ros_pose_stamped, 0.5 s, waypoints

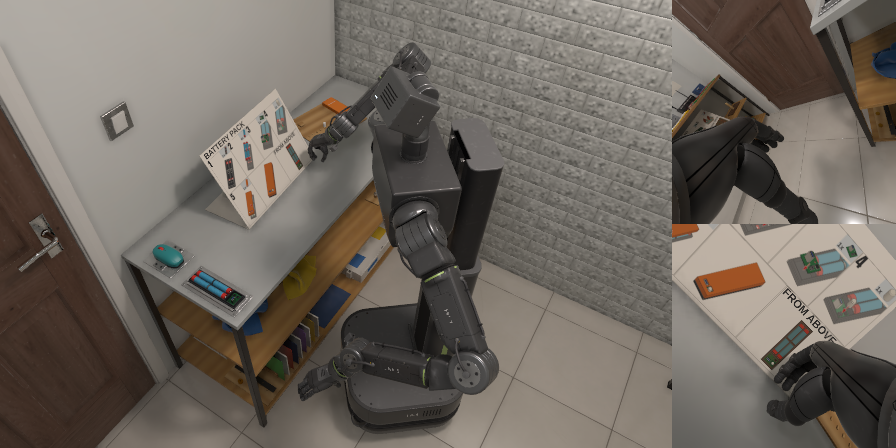R 252 -500 833, 2 -2 -100, 85 -52 3, 20, tips 12 23 105, 20 56 105, 5 55 105, -8 34 56, -18 33 50. L 330 330 732, 0 0 -100, -100 0 0, 81, tips 13 10 103, 18 -89 104, 3 -89 105, -11 -90 102, -24 -88 86. Base. Camera 349 996 2116, -7 -67 -74, -99 12 -1
right_pose: {position: {x: 0.2525, y: -0.4996, z: 0.8327}, orientation: {x: 0.873, y: 0.487, z: 0.004, w: 0.014}}
right_gripper: {position: 0.0196}
right_thumb: {thumb_x: 0.0121, thumb_y: 0.0232, thumb_z: 0.1047}
right_index: {index_x: 0.0197, index_y: 0.0556, index_z: 0.1053}
right_middle: {middle_x: 0.0049, middle_y: 0.0552, middle_z: 0.1054}
right_ring: {ring_x: -0.0080, ring_y: 0.0341, ring_z: 0.0557}
right_little: {little_x: -0.0180, little_y: 0.0328, little_z: 0.0499}
left_pose: {position: {x: 0.3305, y: 0.3302, z: 0.7321}, orientation: {x: 0.707, y: -0.707, z: 0.000, w: 0.000}}
left_gripper: {position: 0.0806}
left_thumb: {thumb_x: 0.0126, thumb_y: 0.0103, thumb_z: 0.1033}
left_index: {index_x: 0.0177, index_y: -0.0890, index_z: 0.1043}
left_middle: {middle_x: 0.0034, middle_y: -0.0895, middle_z: 0.1053}
left_ring: {ring_x: -0.0106, ring_y: -0.0901, ring_z: 0.1021}
left_little: {little_x: -0.0237, little_y: -0.0878, little_z: 0.0858}
base: {forward: 0.0000, left: 0.0000, turn_left: 0.000}

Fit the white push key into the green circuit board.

right_pose: {position: {x: 0.1862, y: -0.7106, z: 0.8325}, orientation: {x: 0.901, y: 0.433, z: 0.002, w: 0.004}}
right_gripper: {position: 0.0197}
right_thumb: {thumb_x: 0.0121, thumb_y: 0.0233, thumb_z: 0.1047}
right_ring: {ring_x: -0.0080, ring_y: 0.0341, ring_z: 0.0558}
right_little: {little_x: -0.0176, little_y: 0.0329, little_z: 0.0494}
left_pose: {position: {x: 0.3307, y: 0.3302, z: 0.7320}, orientation: {x: 0.707, y: -0.707, z: -0.001, w: 0.001}}
base: {forward: -0.0001, left: -0.0001, turn_left: 0.000}
